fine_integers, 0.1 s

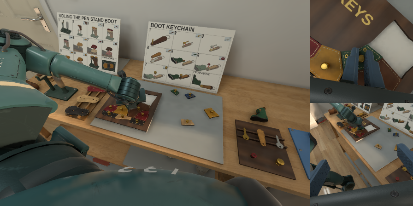R 300 -248 373, 20 91 -36, 98 -20 3, 110. L 408 361 47, 40 39 -83, 70 -72 0, 10. Base. Head 32 47. Camera 97 42 505, 58 36 -73, 53 -85 0
30020,-24800,37268,-16446,-13669,-11559,11000,40815,36074,4689,-26056,-10615,-7916,1034,0,0,0,5611,8230

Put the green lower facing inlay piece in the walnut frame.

30027,-24808,37246,-16445,-13669,-11559,11000,40729,36021,4288,-26063,-10607,-7919,35,-4,2,0,5606,8228
